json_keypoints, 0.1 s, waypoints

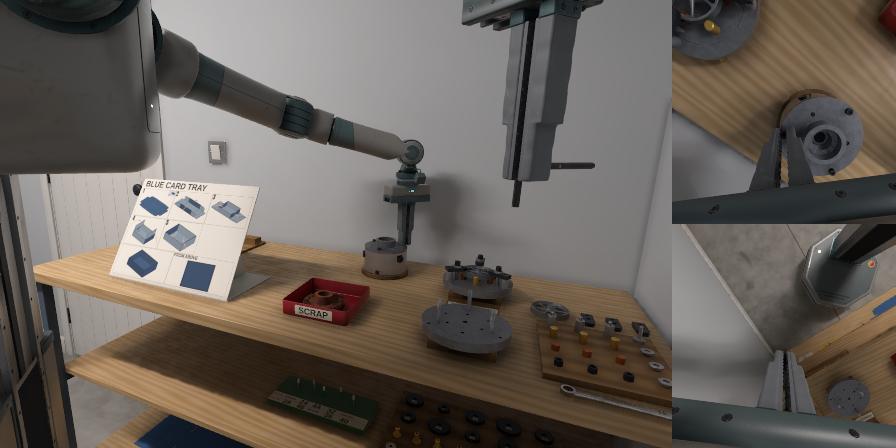R 426 -359 370, 0 0 -100, -6 100 0, 4. L 757 362 98, 0 0 -100, -100 0 0, 9. Base. Camera 167 -600 390, 35 91 -21, 93 -36 1
{"right": {"points": [426.0, -358.5, 490.3, 426.4, -370.9, 370.3, 424.8, -346.5, 370.3]}, "left": {"points": [756.9, 361.7, 217.7, 742.6, 362.2, 97.7, 771.2, 362.1, 97.7]}, "base": [0.0, 0.0, 0.000]}

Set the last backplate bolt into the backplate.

{"right": {"points": [426.4, -358.6, 490.2, 426.8, -368.7, 370.2, 425.5, -348.8, 370.2]}, "left": {"points": [755.5, 361.5, 215.8, 749.0, 369.5, 95.8, 762.4, 354.1, 95.8]}, "base": [0.0, 0.0, -0.001]}
